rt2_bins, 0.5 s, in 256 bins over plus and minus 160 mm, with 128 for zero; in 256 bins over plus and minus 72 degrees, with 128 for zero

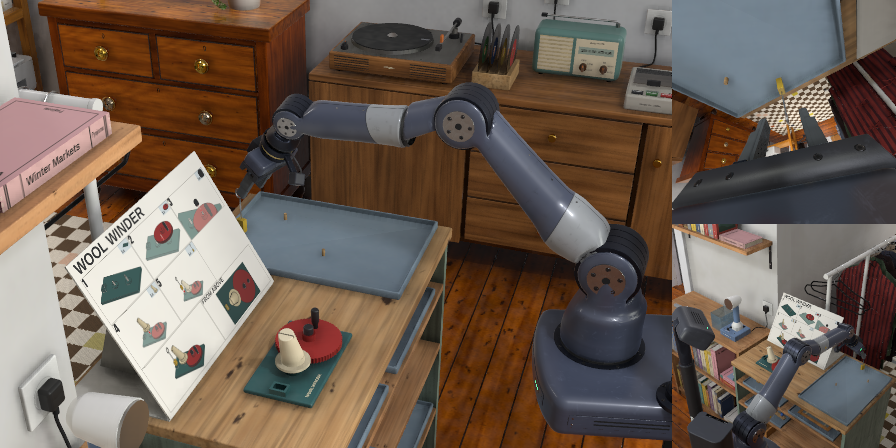R 749 -246 124, 47 -28 -84, 51 86 0, 44. Base. Camera 389 1437 1039, 10 -86 -51, -99 -11 -1

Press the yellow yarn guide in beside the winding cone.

0 135 125 106 128 128 128 183 128 128 128
